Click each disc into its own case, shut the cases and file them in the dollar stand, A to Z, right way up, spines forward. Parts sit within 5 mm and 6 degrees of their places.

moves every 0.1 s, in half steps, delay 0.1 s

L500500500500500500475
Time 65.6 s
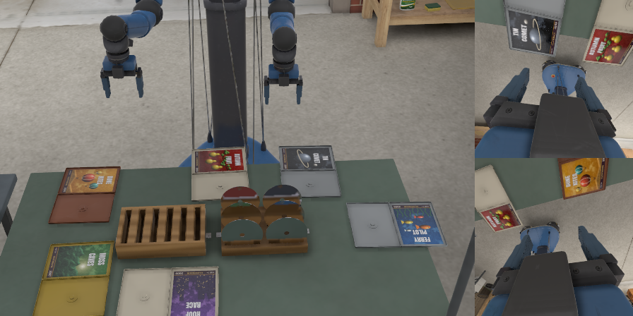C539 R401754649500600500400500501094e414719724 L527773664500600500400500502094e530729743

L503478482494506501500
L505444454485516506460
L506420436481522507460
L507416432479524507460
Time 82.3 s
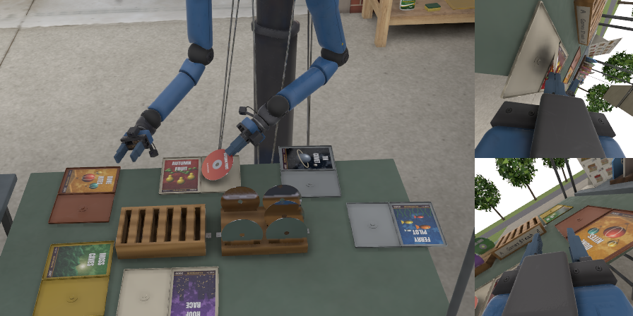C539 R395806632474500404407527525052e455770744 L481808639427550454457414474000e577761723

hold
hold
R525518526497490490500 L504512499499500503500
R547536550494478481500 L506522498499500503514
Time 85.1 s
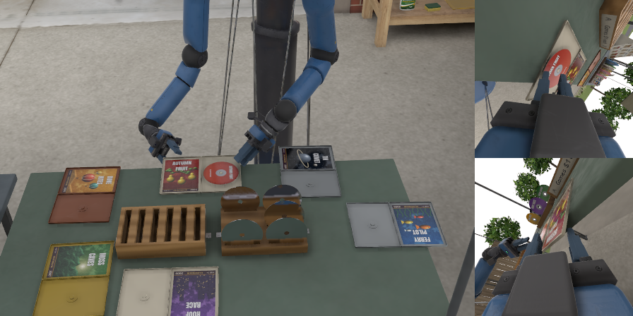C539 R433824652549500413446579470052e450770740 L490816637434568468441427466021e569762726

L480504477519502469500
L476504483519500469500
L471504488517500467500
L468504493517500467500
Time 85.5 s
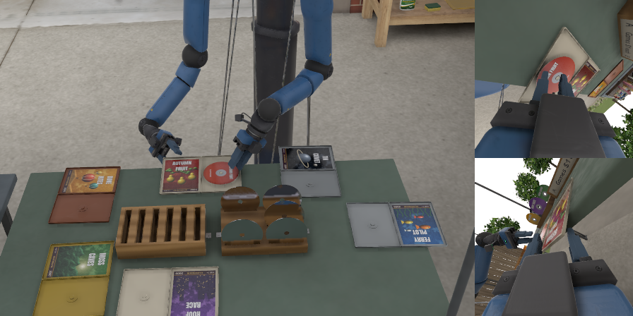C539 R434824652549500413446579470052e450770740 L485817632453586479426449457024e562768710

L468504498517498467500
L466504500517498467503
L470506505515498468500
L473508508514496466500
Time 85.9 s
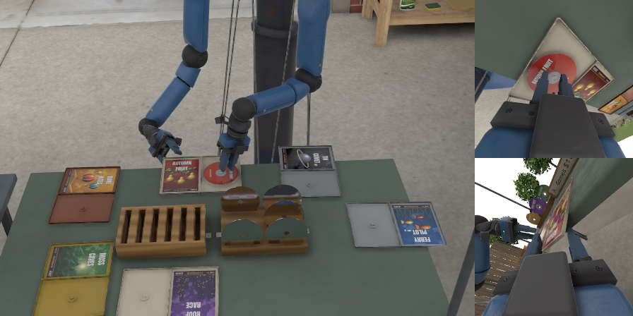C539 R433824652549500413446579470052e450770740 L478818632476597490417474451024e551770695

L478512511515496468500
L486516509514496470500
L494522506507498483500
L499526503503500495500
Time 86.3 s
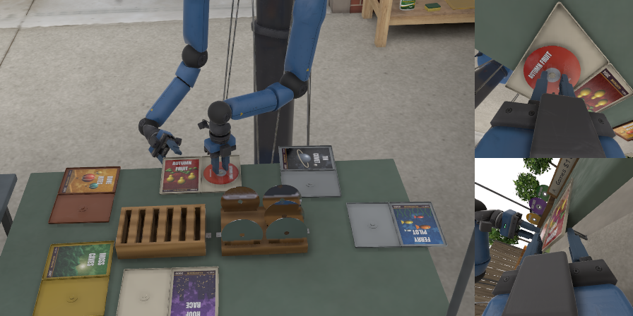C539 R433824652549500413446579470052e450770740 L474821633499600500415499447027e538768684

L503518501
hold
hold
hold
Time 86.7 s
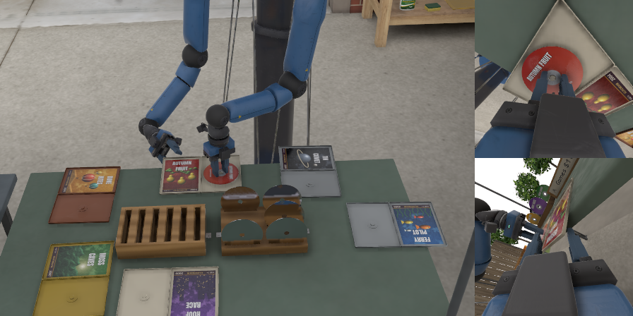C539 R434824652549500413446579470052e450770740 L474824634499600500415500448026e537768683

L500496500
L500490500
L503490501
L505496503
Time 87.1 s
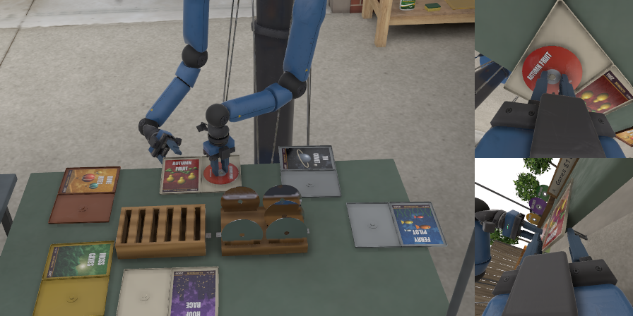C539 R433824652549500413446579470052e450770740 L474823634499600500415500448027e537768683

L503506503
L501512502
L496508499
L491502497
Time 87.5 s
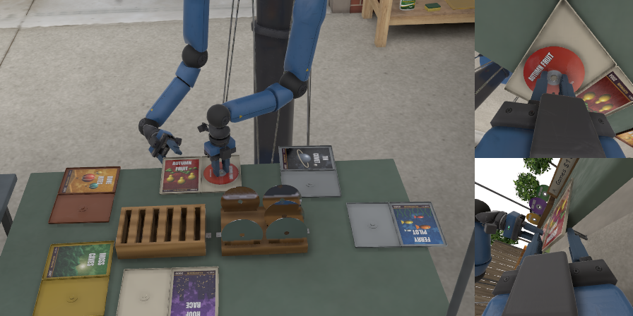C539 R433824652549500413446579470052e450770740 L475824634499600500415500448027e537768684

hold
hold
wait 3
L500512500
L500520500
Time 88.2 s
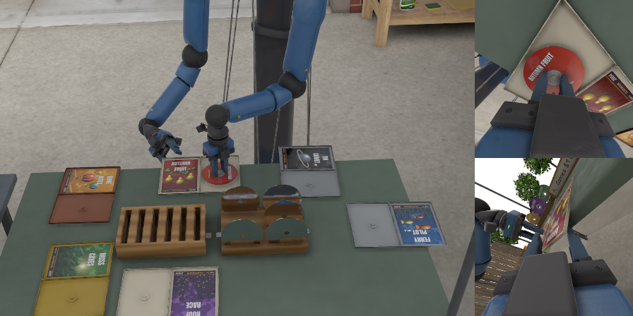C539 R434824652549500413446579470052e450770740 L473824634499600500415500448027e536768683

L500528500500500500500
L500536500
L498536501
hold
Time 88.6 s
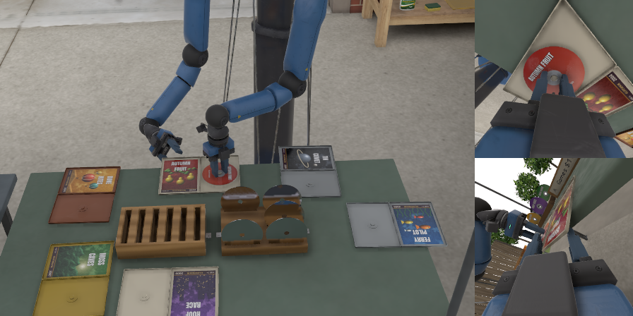C539 R434824653549500413446579470052e450769740 L474824634499600499415499448027e536768683

L500536500
hold
L500530500
R494500495 L499496498500504500500
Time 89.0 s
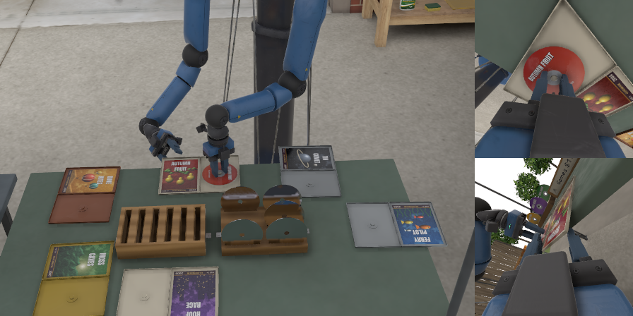C539 R434824653549500413446579470052e450770740 L474824634500600499415499448027e536768683

R492494496499500503500 L500458494499508503500
R497464499492500513500 L503440484495520506500
R509432503483500526500 L514448479494532506500
R525420505481500533500 L521458472492536507500
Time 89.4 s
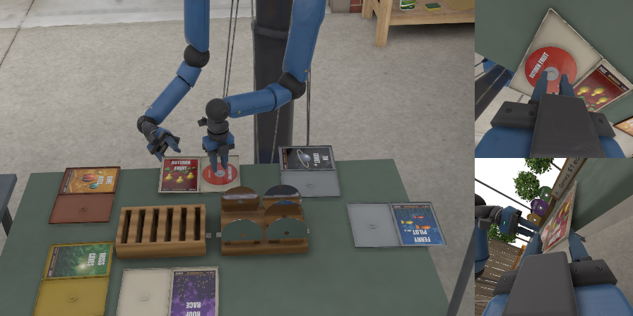C539 R433819652549500413441573467052e452770742 L474816631498600498409497458027e537768683

R535424504481500533500 L521464466490536507500
R545434502479500534500 L521468462490536507500
R554444499479500534500 L522470457492536507500
R563452499479500534500 L524470457491536505500
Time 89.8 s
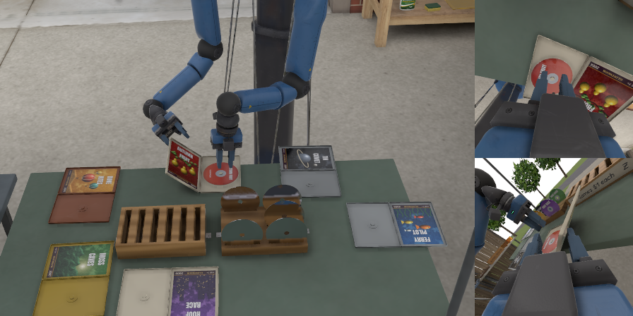C539 R442803653549500413425550458052e464769752 L479808624490599492402489484027e539768683

R569456499479500534500 L525468459489536506500
R566460496479500534500 L528468462489536506500
R558466492479500534500 L528470462489536506500
R556480491481498533500 L528472462489536506500
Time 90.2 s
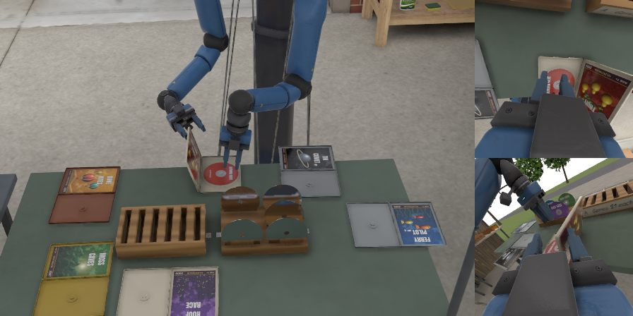C539 R456794652549500413415522452052e469767764 L485801615483598489402485513027e541768682

R559494494481498531500 L527470460489536506500
R564512496479500532500 L528470462489536506500
R570528501481500533500 L528470464489536506500
R566538504481500533500 L529472466489536506500
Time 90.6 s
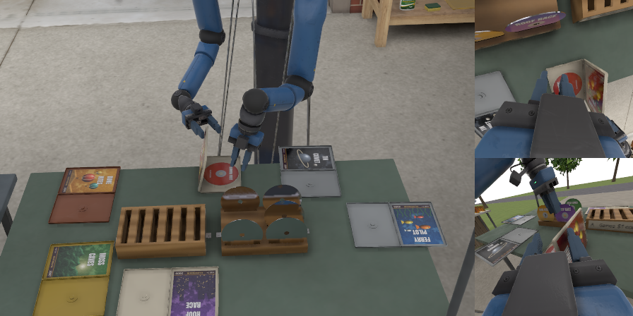C539 R469794650550500413413493451052e465765771 L491795606475596487410482540027e542768679

R560546504481500533500 L529472466489536506500
R549552503483500531500 L529472466487536506500
R541554504483500531500 L531472465487534506500
R532554502481500533500 L532472469489534506500
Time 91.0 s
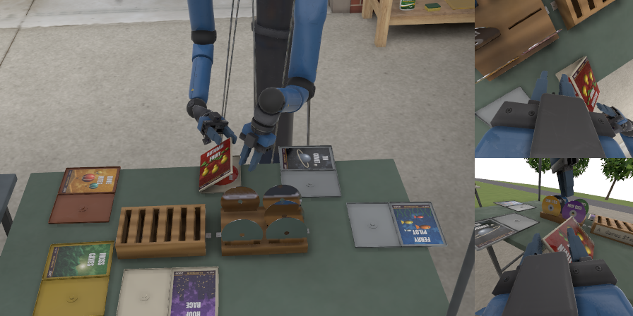C539 R482805651550500413418466454052e457765772 L497788599467593486426483565027e543767675

R529550505481500533500 L532472469487536506500
R530530514481500533500 L531472471487536506500
R531512524482500535500 L529474474489532506500
R514504531482500535500 L519484486492520502500
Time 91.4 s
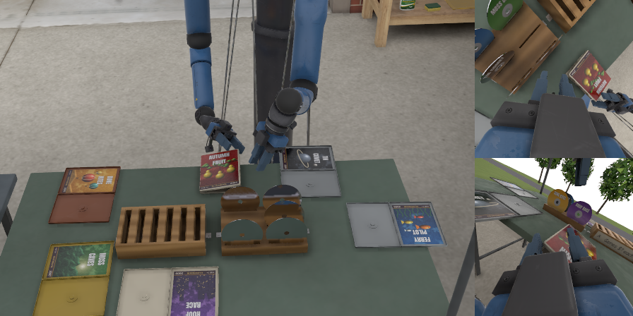C539 R489813653550500413430441460052e453767768 L504782592459590488446487583027e544766669

R492506534481500533500
R484506535479500532500 L500498500
R481510533481500533497
R474514519481500533500
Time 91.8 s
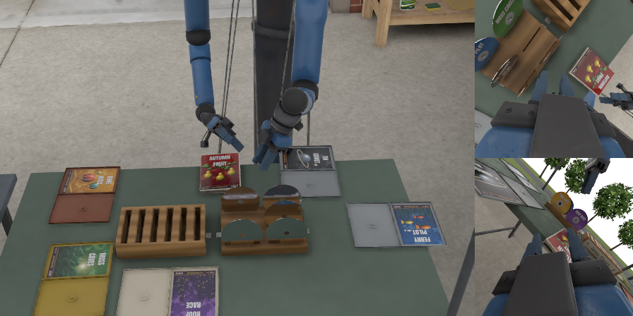C539 R487815661549500413448420471052e451765773 L506781591458590488451489587027e545765667

R470516505481500531500
R468518498481500533500
R468518498481500533496
R466518498483500531500
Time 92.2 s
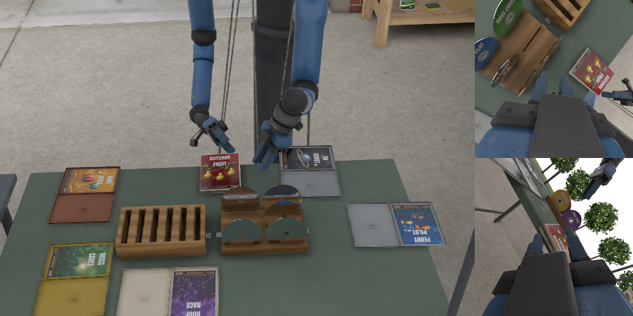C539 R481818662550500413471406484045e457765773 L506781591458590488451489587027e545765667

R466520498483500531497
R466520498481500533500
R468516498483500531500
R481510500489500518500
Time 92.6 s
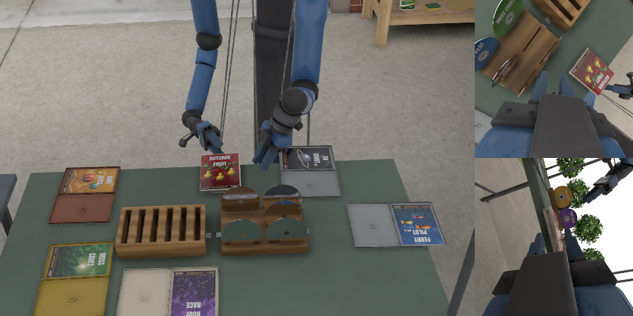C539 R473823662550499413495400497042e462767767 L506781591458590488451489587027e545765667

hold
R500500500
hold
R501500497
R510500484 L500500500
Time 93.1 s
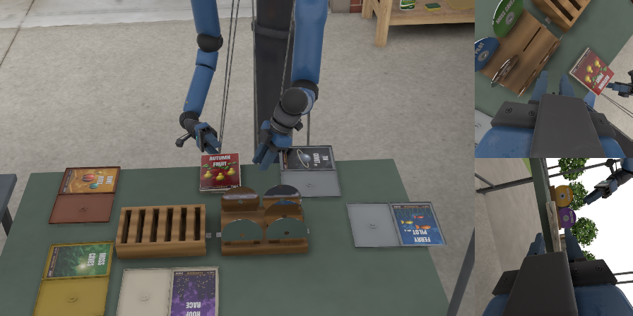C539 R472823662550499413500400501042e463767765 L506781591458590488451489587027e545765667

R518500471503500501500
R525500465
R523498466501502502500
R513500481500502500500
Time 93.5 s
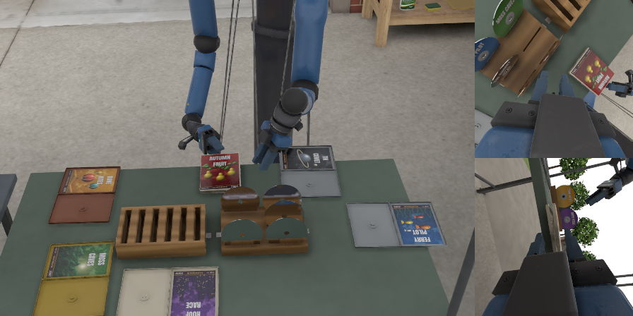C539 R475824656550500413500400500042e460768763 L506781591458590488451489587027e545765667

R505500494
hold
R500498500500500500460
R500498500500500500460
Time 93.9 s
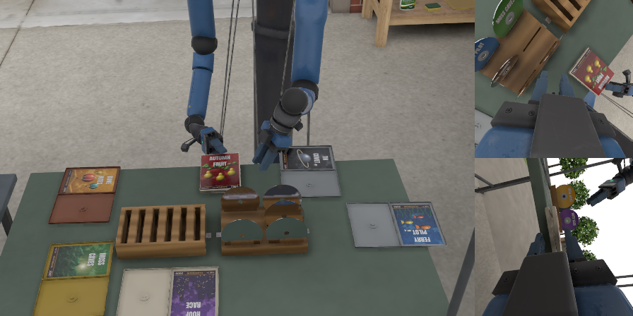C539 R477823654549500413500400500042e458768762 L506781591458590488451489587027e545765667

R500500500500500500460
hold
hold
R500498500500500500471
hold
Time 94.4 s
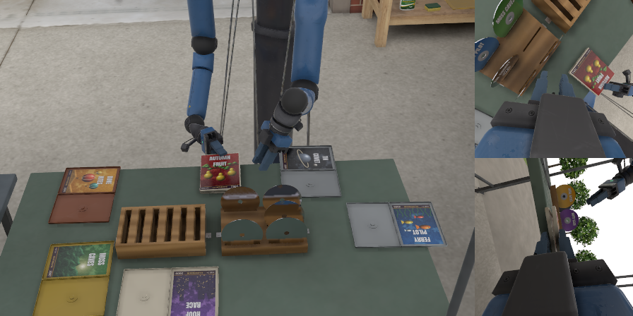C539 R477823654549500413500400500017e458768762 L506781591458590488451489587027e545765667

hold
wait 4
R498498501
hold
hold
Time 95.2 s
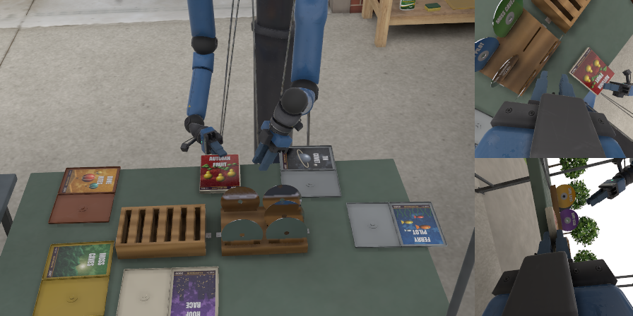C539 R477823654549501413500400499013e458768762 L506781591458590488451489587027e545765667

hold
R496472495503506495500
R494444487505512490500
R489436478510520486500
R483436466513526481500
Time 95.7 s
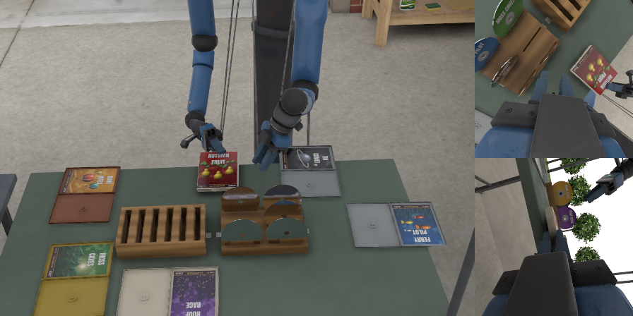C539 R476818652545501411496400497013e458767767 L506781591458590488451489587027e545765667

R482438455514528479500
R479440448514526477500
R480440443514526477500
R481440441514526479500
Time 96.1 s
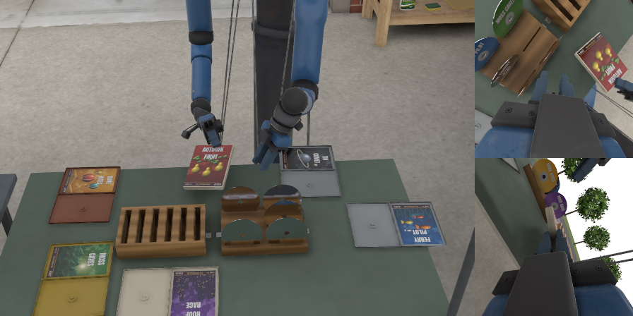C539 R472804643527506404479403488013e454766771 L506781591458590488451489587027e545765667

R484440436516526478500
R487438433516526478500
R488438430516526478500
R490442430516524478500
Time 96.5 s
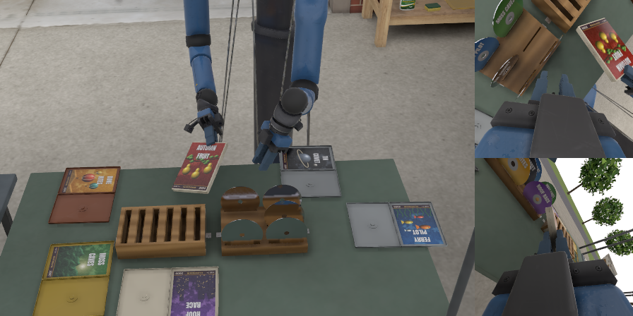C539 R469791629509515402460410483013e452767764 L506781591458590488451489587027e545765667

R490442430516524478500
R492442429516524476500
R490442428517524476500
R490444428520522477500
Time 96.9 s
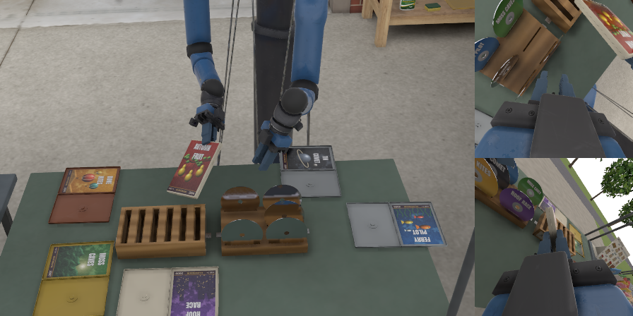C539 R467778613495528404441421481013e454770748 L506781591458590488451489587027e545765667

R490446428520520477500
R487450426520520477500
R487456426522518476500
R488462428521518474500
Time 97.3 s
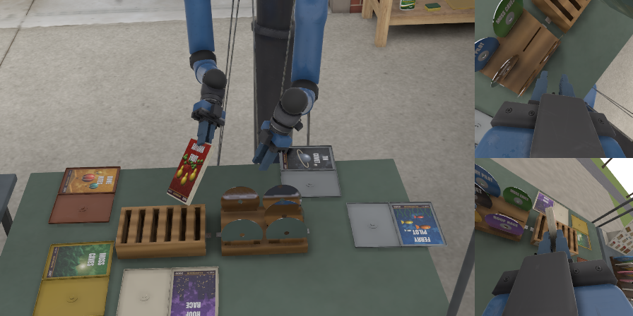C539 R464767597486544411425437480013e459767723 L506781591458590488451489587027e545765667

R488468430521516474500
R488472430521516474500
R489476432523516474500
R490480436524514476500
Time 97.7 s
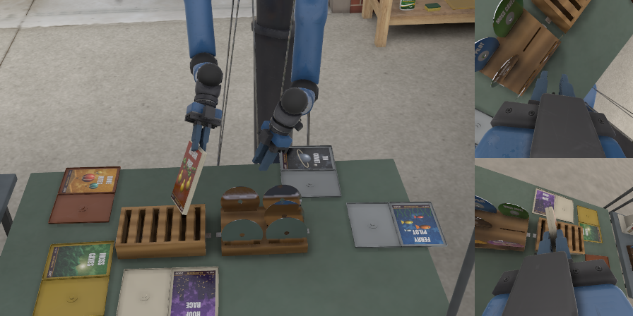C539 R462760581486561422412456482013e461757699 L506781591458590488451489587027e545765667

R491482440524514476500
R491486444521516474500
R492492450521514474500
R495500458524514476500
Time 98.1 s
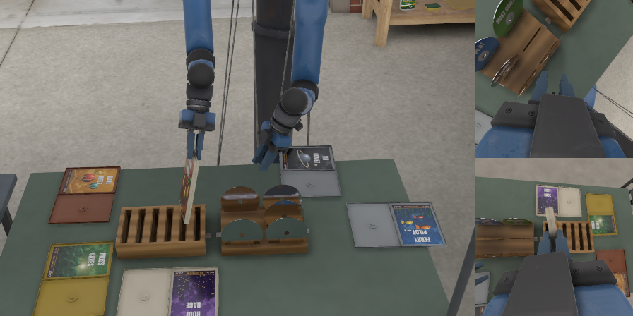C539 R460756567491576436403478487013e460742678 L506781591458590488451489587027e545765667

R496510468524514476500
R497518478522514476500
R499512490512508486500
R499502498505502496500
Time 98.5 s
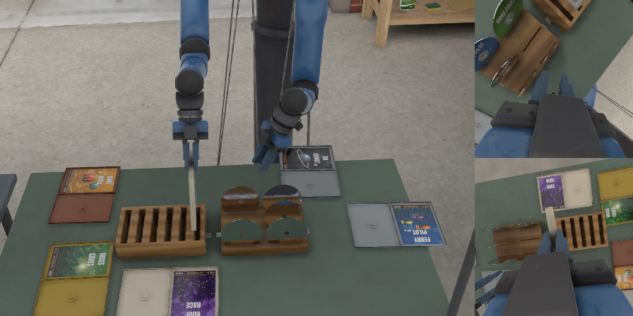C539 R459759559501587451400498495013e457725666 L506781591458590488451489587027e545765667

hold
hold
hold
hold
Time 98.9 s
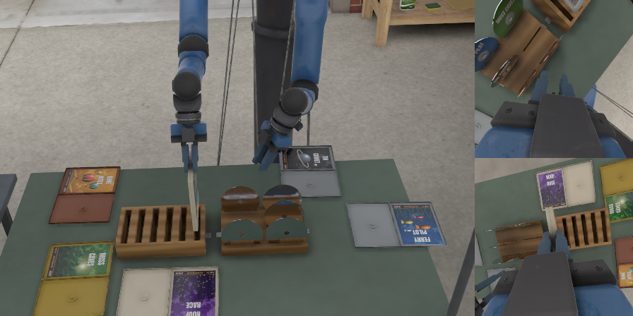C539 R459759559502588453400500496013e456723665 L506781591458590488451489587027e545765667

R501500502
hold
R503498501
hold
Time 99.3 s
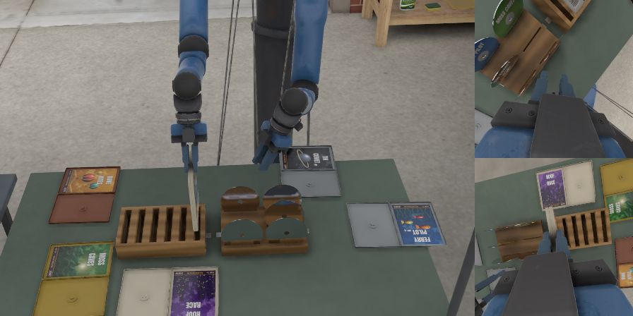C539 R459759559502588453400500496013e456724665 L506781591458590488451489587027e545765667

hold
hold
R500524500
R501550502498500501500
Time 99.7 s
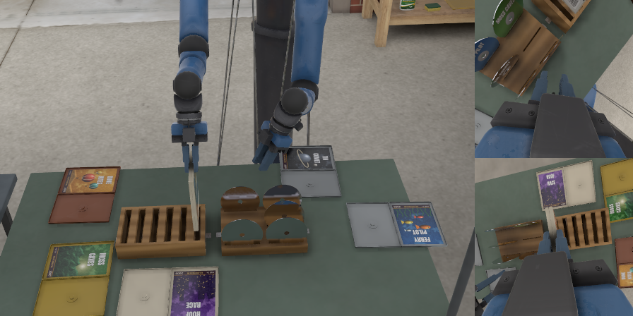C539 R459759559502588453400500496013e456724665 L506781591458590488451489587027e545765667

R501560502
R503556501
R500554500
R501550502
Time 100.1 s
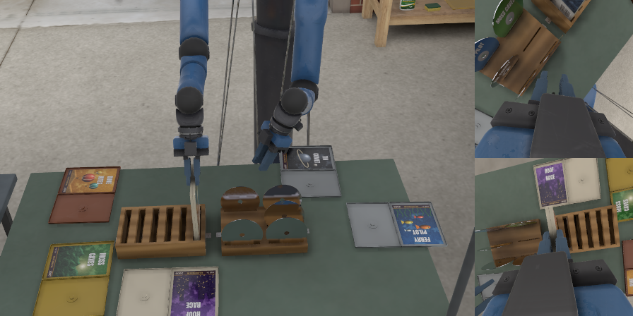C539 R459772559501588453400499496013e457727667 L506781591458590488451489587027e545765667

R501530502
hold
hold
R500500500500500500514
hold
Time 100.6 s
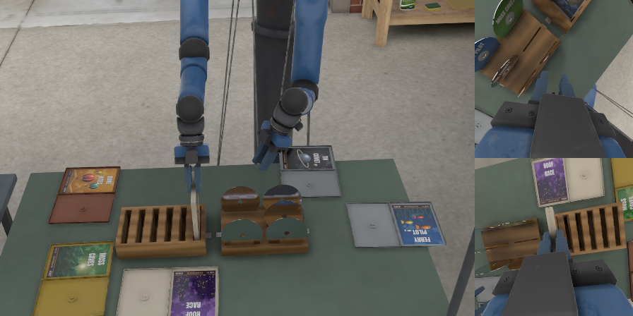C539 R459778559501588453400499496013e457727667 L506781591458590488451489587027e545765667

hold
hold
hold
hold
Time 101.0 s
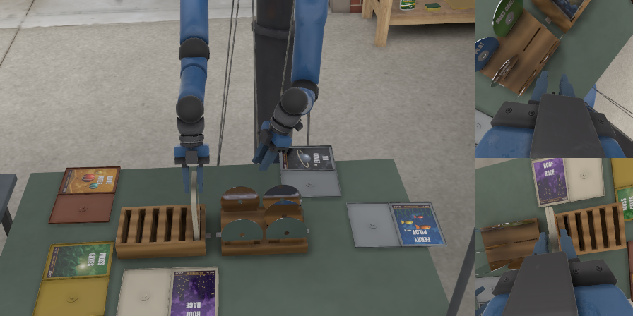C539 R459778559501588453400499496027e457727667 L506781591458590488451489587027e545765667

R499496503
R500476513
R498456521
R500444521
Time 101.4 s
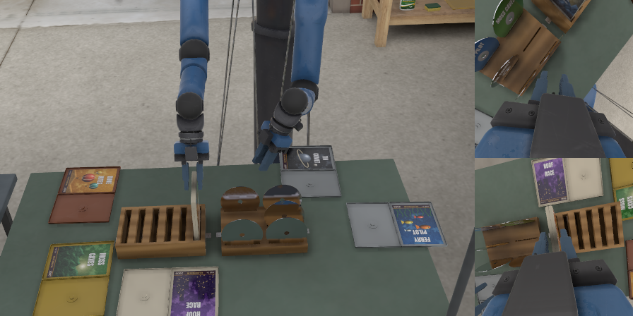C539 R459775561501588453400499496027e457729668 L506781591458590488451489587027e545765667

R500444515
R500462506
hold
hold
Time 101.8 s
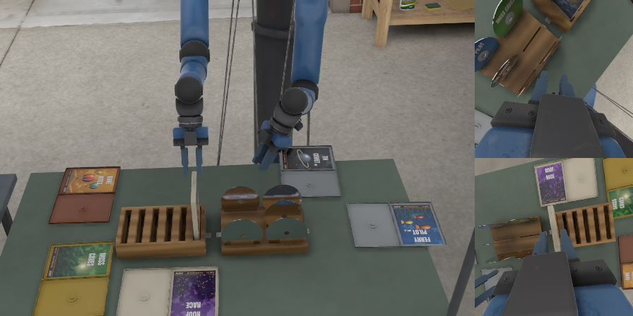C539 R459765563501588453400499496027e457731669 L506781591458590488451489587027e545765667

hold
hold
B501499505
B502499513
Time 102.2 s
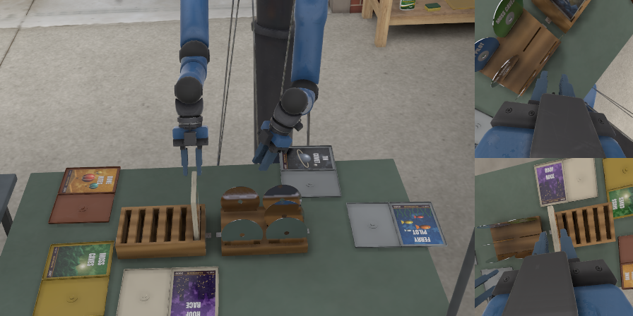C539 R459765563501588453400499496027e456731669 L506781591458590488451489586027e545765667

B504498523
B506498532
B509497541
B510497549
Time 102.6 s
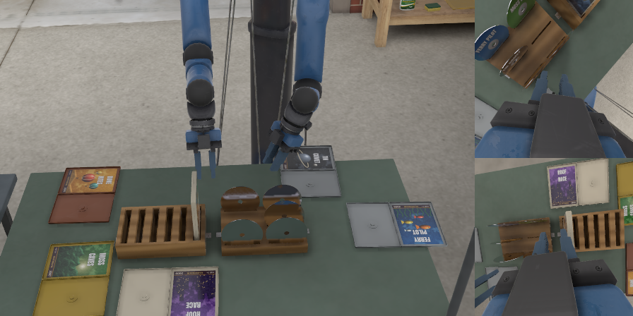C539 R471765558505588453401500488027e460731665 L516781589459590484444489582027e548765668

B511496556
B512496563
B514495568
B515495573
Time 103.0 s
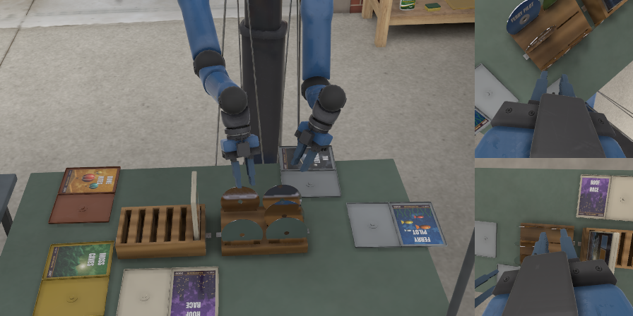C539 R500765550514588455404500470027e469731653 L538781588462590477431489571027e555765672

B515495576
B515495579
B516495580
B516495580
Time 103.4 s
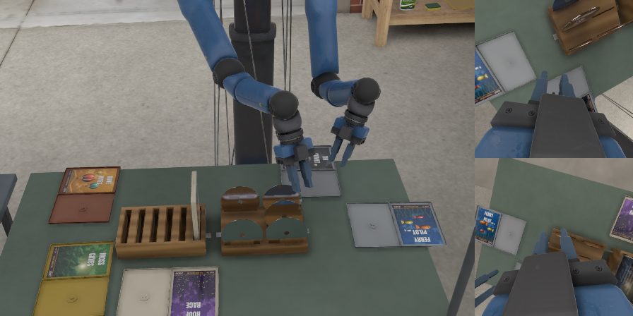C539 R540766547524588459414500449027e485731640 L568781593469590469416489553027e565765678

B516495578
B515495576
B515495574
B513495569
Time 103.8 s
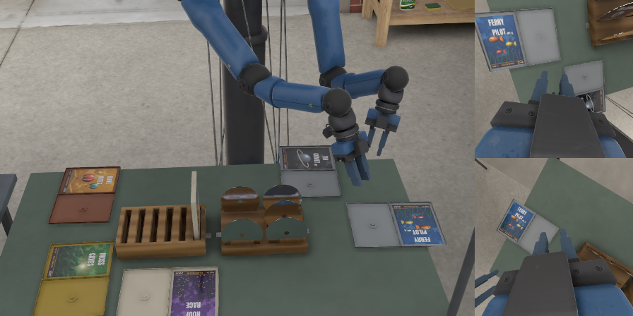C539 R579765554533588466429499430027e504731631 L595781605477590463406489531027e572765687

B512496564
B511496557
B510497550
B508497542
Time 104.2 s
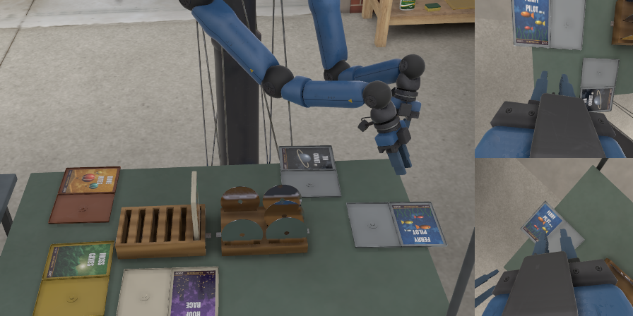C539 R609765566539588473443499418027e521731628 L615781620484590459401489513027e577765696

B507498533
B505498525
B503499515
B501499506
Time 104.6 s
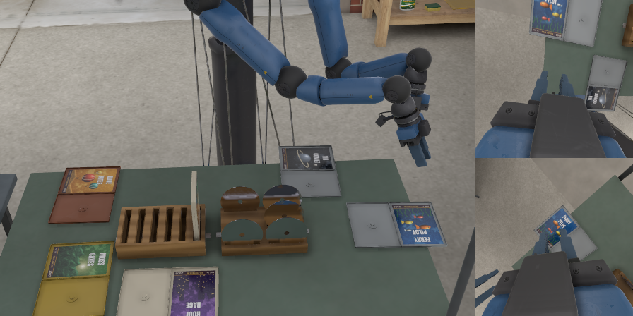C539 R622765574541588476451499413027e530731627 L624781628488590458401489504027e579765701

hold
hold
hold
hold
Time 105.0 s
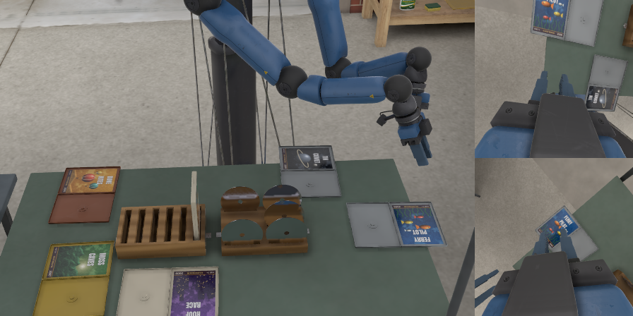C539 R623765574541588477451499413027e531731627 L624781628488590458401489503027e579765701

hold
R479508484504516498500
R454514468507532495500
R444518461508538494500
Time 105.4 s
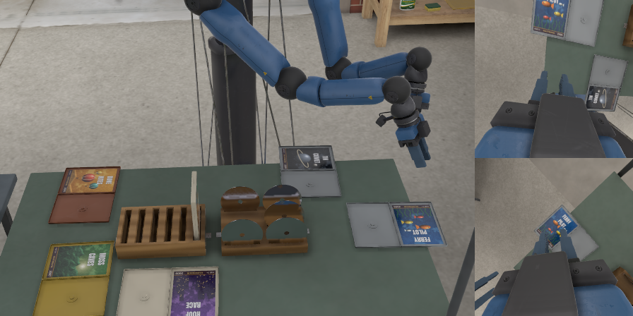C539 R620767572540588475444502417027e530732627 L624781628488590458401489503027e579765701

R444516461508538497500
R445518463508538497500
R445518463507538495500
R444518464507538495500
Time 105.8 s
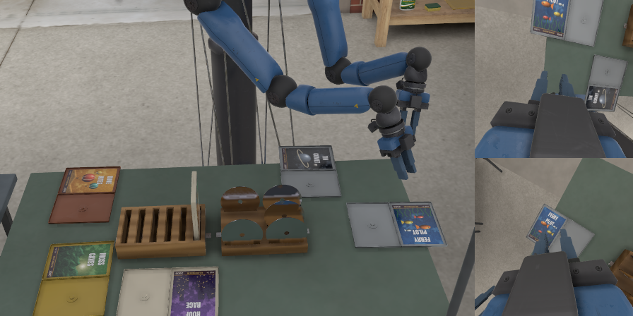C539 R607771563535589470423509437027e524737625 L624781628488590458401489503027e579765701

R442516466510538495500
R441516467510536495500
R440518466507536495500
R441516467507538495500
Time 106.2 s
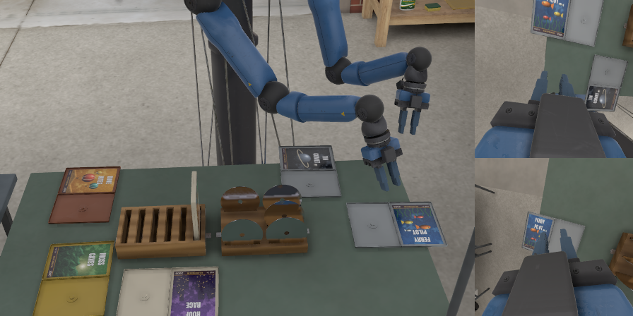C539 R595774556530589466409515462027e518742624 L624781628488590458401489503027e579765701

R440516469507538495500
R440516469507538495500
R438516470507538495500
R438516470507538495500
